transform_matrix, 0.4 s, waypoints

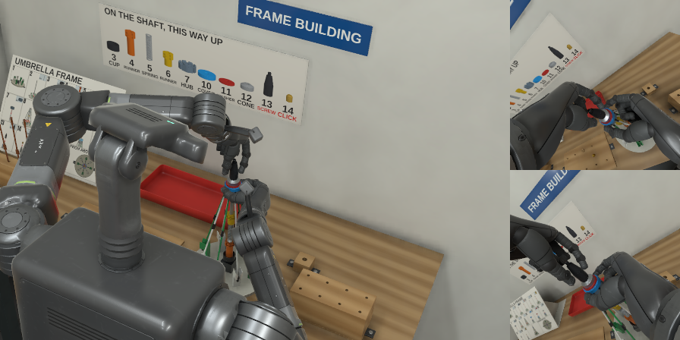R 547 74 281, 41 88 -26, 91 -42 0, 22, tips 16 21 124, 16 72 125, 6 45 62, -11 43 56, -22 42 51. L 548 80 330, -2 0 -100, -100 0 2, 0, tips 0 -36 124, 29 -59 125, 7 -45 69, -10 -41 61, -21 -40 56. Base. Camera -572 -457 1247, 74 32 -59, 44 -90 6
right matrix: 0.106 0.908 0.406 0.547 0.235 -0.419 0.877 0.074 0.966 0.003 -0.258 0.281; gripper: 0.022; thumb: 0.016 0.021 0.124; index: 0.016 0.072 0.125; middle: 0.006 0.045 0.062; ring: -0.011 0.043 0.056; little: -0.022 0.042 0.051
left matrix: -0.002 -1.000 -0.024 0.548 -1.000 0.002 0.000 0.080 0.000 0.024 -1.000 0.330; gripper: 0.000; thumb: 0.000 -0.036 0.124; index: 0.029 -0.059 0.125; middle: 0.007 -0.045 0.069; ring: -0.010 -0.041 0.061; little: -0.021 -0.040 0.056
base: 0.000 0.000 0.000

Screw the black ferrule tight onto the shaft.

right matrix: 0.106 0.908 0.406 0.547 0.236 -0.419 0.877 0.074 0.966 0.003 -0.258 0.281; gripper: 0.007; thumb: 0.017 0.035 0.121; index: 0.017 0.058 0.122; ring: -0.011 0.043 0.055; little: -0.021 0.041 0.052
left gripper: 0.011; thumb: 0.016 -0.030 0.124; index: 0.015 -0.065 0.125; ring: -0.010 -0.041 0.060; little: -0.022 -0.040 0.055
